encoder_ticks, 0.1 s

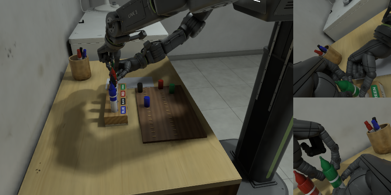R joints 17 27 -49 92 -33 -24 145, 561 -41 829, 47 82 -34, 87 -50 0, 5, tips 13 28 104, 13 54 105, 5 38 53, -9 35 47, -18 35 43. L joints 86 17 -112 77 91 -30 -4, 565 -37 869, 4 2 -100, -44 90 0, 14, tips 13 -26 104, 20 -55 105, 5 -52 105, -8 -33 50, -18 -33 45. Torso joints 736. Base. Camera 555 682 1195, -13 -83 -54, -99 16 -1
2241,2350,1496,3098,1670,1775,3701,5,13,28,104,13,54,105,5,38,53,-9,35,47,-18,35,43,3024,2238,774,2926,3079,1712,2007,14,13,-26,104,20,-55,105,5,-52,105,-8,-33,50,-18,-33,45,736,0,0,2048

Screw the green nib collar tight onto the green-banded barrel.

2242,2349,1495,3096,1670,1775,3701,0,18,62,86,20,20,86,5,38,53,-9,34,48,-18,35,42,2962,2239,877,2859,3235,1615,1614,0,14,-41,99,19,-47,103,5,-45,102,-8,-34,48,-18,-34,43,736,0,0,2048
